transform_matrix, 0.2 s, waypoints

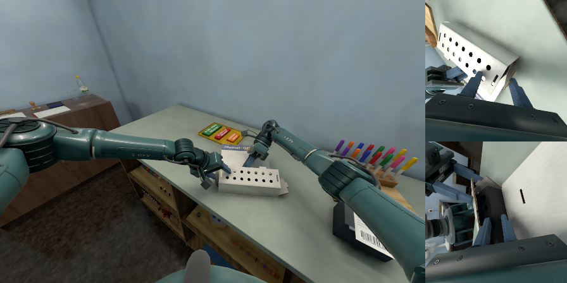R 514 -167 56, -46 61 -65, 75 -13 -65, 23. L 490 -67 70, 26 -57 -78, 15 82 -56, 59. Base. Head -4 36. Camera 115 -6 494, 81 -6 -58, -8 -100 0
right matrix: 0.483 0.746 -0.459 0.514 0.784 -0.135 0.606 -0.167 0.390 -0.652 -0.650 0.056; gripper: 0.023
left matrix: -0.956 0.145 0.256 0.490 -0.029 0.819 -0.573 -0.067 -0.293 -0.555 -0.778 0.070; gripper: 0.059
base: 0.000 0.000 0.000
head: -0.078 0.621

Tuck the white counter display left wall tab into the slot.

right matrix: 0.480 0.750 -0.456 0.511 0.791 -0.145 0.594 -0.166 0.380 -0.646 -0.662 0.043; gripper: 0.022
left matrix: -0.958 0.143 0.250 0.489 -0.027 0.819 -0.573 -0.072 -0.286 -0.556 -0.781 0.069
base: 0.000 0.000 -0.001
head: -0.078 0.620
